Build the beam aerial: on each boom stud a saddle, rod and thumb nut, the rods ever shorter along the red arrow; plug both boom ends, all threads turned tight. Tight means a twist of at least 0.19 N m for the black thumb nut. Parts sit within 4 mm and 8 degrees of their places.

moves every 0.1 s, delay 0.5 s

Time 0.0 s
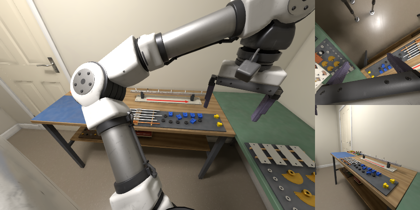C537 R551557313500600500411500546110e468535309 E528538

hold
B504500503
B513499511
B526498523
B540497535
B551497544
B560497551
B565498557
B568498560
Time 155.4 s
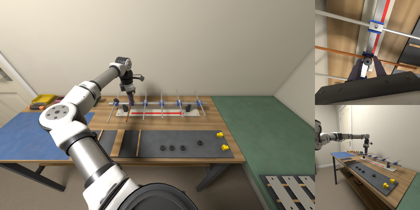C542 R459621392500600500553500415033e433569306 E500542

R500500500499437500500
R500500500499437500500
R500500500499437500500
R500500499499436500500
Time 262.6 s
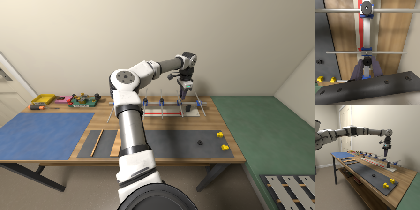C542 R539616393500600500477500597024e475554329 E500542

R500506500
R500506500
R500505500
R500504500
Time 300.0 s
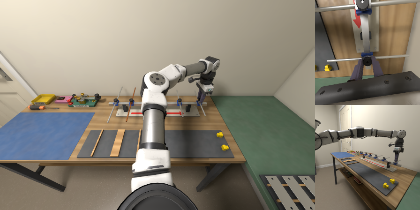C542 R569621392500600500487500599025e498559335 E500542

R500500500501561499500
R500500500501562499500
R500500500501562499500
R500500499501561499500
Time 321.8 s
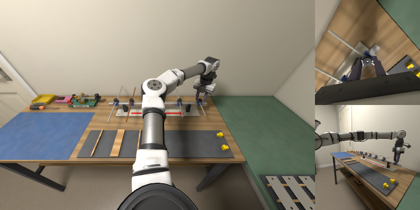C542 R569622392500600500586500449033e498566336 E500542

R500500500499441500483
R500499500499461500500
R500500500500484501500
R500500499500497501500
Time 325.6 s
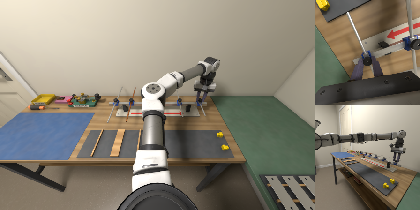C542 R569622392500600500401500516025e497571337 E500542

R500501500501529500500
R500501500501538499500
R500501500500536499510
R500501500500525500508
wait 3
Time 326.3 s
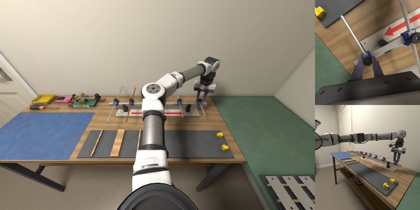C542 R569622392500600500408500539025e497571337 E500542

hold
hold
hold
R500488500
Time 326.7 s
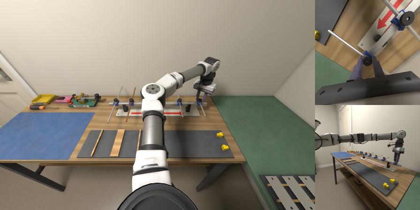C542 R569622392500600500422500563033e497572337 E500542

R501477497500498500500
R508476481500485500500
R515485464500470500500
R519494453499458500500
R520498450499452500500
R521501450499448500500
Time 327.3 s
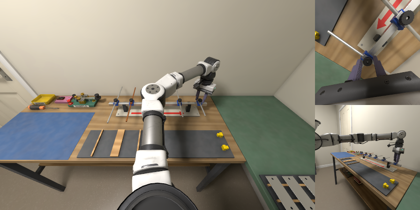C542 R569621392500600500422500563033e497571337 E500542

R521502451499445500500
R520502452499443500500
R520503452499443500500
R519511454499444500500
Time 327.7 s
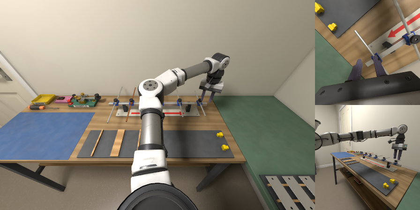C542 R575614377500600500403500524033e494566336 E500542

R517521458499445500500e509499500
R512534469499448500500e508507502
R508542482499452500500e505512503
R504539492499463500500
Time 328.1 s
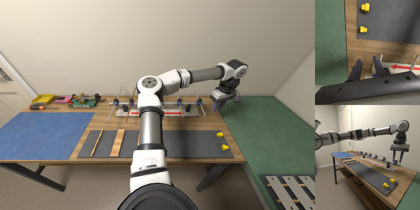C542 R583614358500600501413501450033e496561335 E500542

R501530498499476500500
R500516500500488500500
R500507500
hold
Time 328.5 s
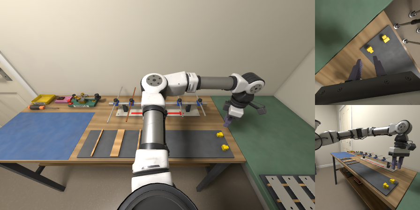C542 R589624343500600501469501405033e499563336 E500542

hold
hold
hold
hold
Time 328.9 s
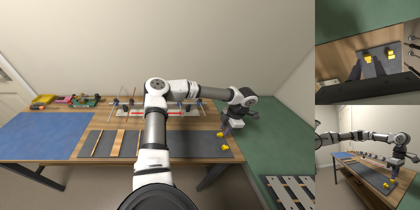C542 R590635341500600500500500400033e500565336 E500542

R499505500
R499511501500501500500
R499517501
R500519500
R501516499
R500510500500500500479
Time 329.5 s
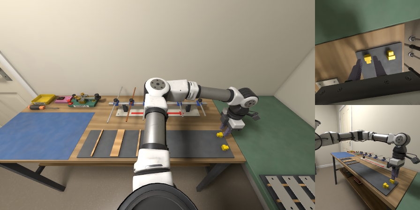C542 R590635341500600500499500400033e500566336 E500542

R500505501
hold
hold
hold
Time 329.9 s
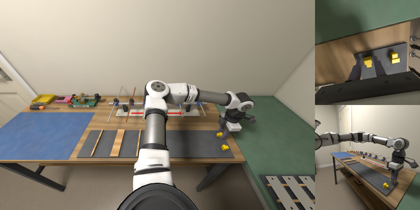C542 R589642341500600500499500400033e500568337 E500542

hold
hold
hold
R500489500
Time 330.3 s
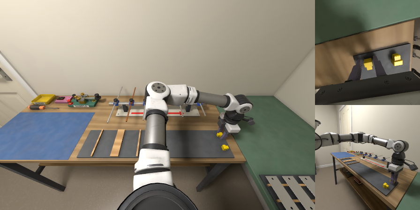C542 R589644342500600500499500400022e500570337 E500542

R500476499
R500458500
R499447502
R499444515
R500451530
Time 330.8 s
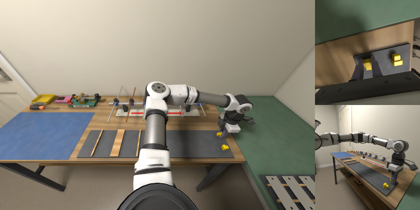C542 R590644342500600500499500400021e500570337 E500542

R501468547
R501484558
R501496564
R501501565500500499500
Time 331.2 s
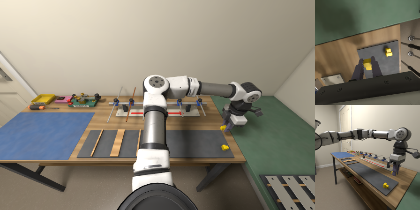C542 R589623344500600500499500400021e499560335 E500542

R501506564
R500513561
R500528545
R500540527502499500500
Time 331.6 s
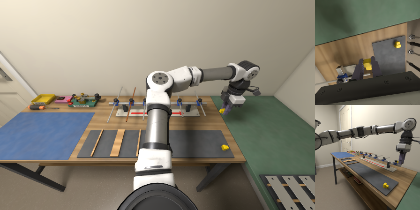C542 R590614362500600499499499400021e503558335 E500542

R500539511
R500527504
R501513500
R500505500
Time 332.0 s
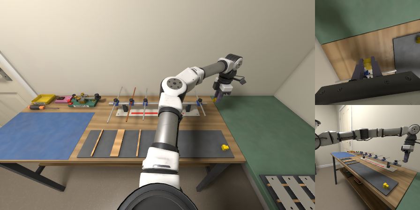C542 R590617386500600498499498400021e514564335 E500542

hold
hold
hold
hold
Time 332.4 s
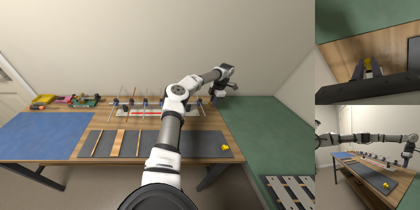C542 R590630391500600500500500400021e518571336 E500542

hold
R498500502
R496501503
R494501503
R494500501
R494500500
R493500500
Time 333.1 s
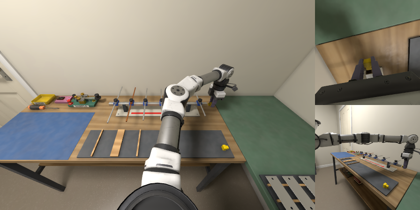C542 R590631391500600500499500400021e518572336 E500542

R492500500
R492499500
R491500500
R488500500499499501500
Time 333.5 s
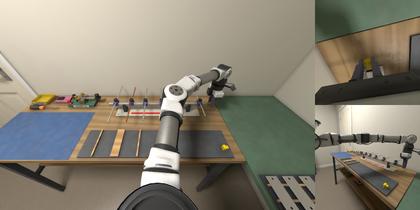C542 R588631392500600500499500400021e516572336 E500542

R488500500
R486500500
R485500500
R484500500
